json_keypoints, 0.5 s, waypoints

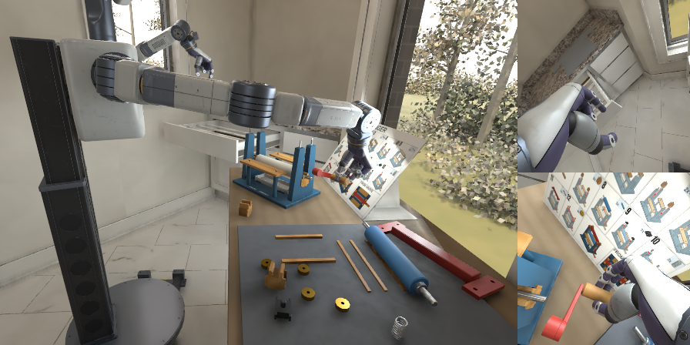R 665 -431 949, -33 23 -92, 95 7 -32, 18, tips 15 28 124, 24 61 125, 6 61 125, -10 43 56, -22 42 51. L 470 349 1221, 0 0 -100, -98 -20 0, 25, tips 15 -19 124, 15 -75 125, 6 -43 74, -10 -41 66, -22 -39 60. Base. Camera 30 -1003 1258, 46 81 -35, 88 -48 4
{"right": {"points": [703.6, -458.8, 1058.9, 646.5, -432.7, 954.9, 682.5, -430.1, 942.8], "thumb": [14.9, 27.5, 124.2], "index": [23.9, 60.6, 125.4], "middle": [6.2, 60.7, 124.9], "ring": [-10.1, 42.9, 56.0], "little": [-22.0, 41.7, 50.6]}, "left": {"points": [470.3, 349.7, 1341.0, 448.0, 344.7, 1221.0, 492.5, 354.0, 1220.9], "thumb": [14.9, -18.7, 124.3], "index": [15.3, -75.0, 125.3], "middle": [6.3, -43.4, 74.4], "ring": [-10.1, -40.6, 65.8], "little": [-21.6, -38.9, 59.5]}, "base": [0.0, 0.0, 0.000]}

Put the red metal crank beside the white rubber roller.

{"right": {"points": [735.7, -423.1, 1018.9, 680.9, -403.9, 913.2, 702.3, -399.4, 905.5], "thumb": [17.8, 47.2, 118.3], "index": [22.2, 50.0, 121.7], "middle": [5.8, 52.3, 121.2], "ring": [-10.2, 43.1, 55.9], "little": [-21.5, 41.3, 50.9]}, "left": {"points": [470.2, 350.2, 1341.0, 448.0, 345.1, 1221.0, 492.4, 354.3, 1221.0], "thumb": [15.0, -18.8, 124.0], "index": [15.5, -74.6, 125.5], "middle": [6.3, -43.4, 74.7], "ring": [-10.1, -40.6, 65.6], "little": [-21.4, -38.8, 59.5]}, "base": [0.1, 0.1, 0.000]}
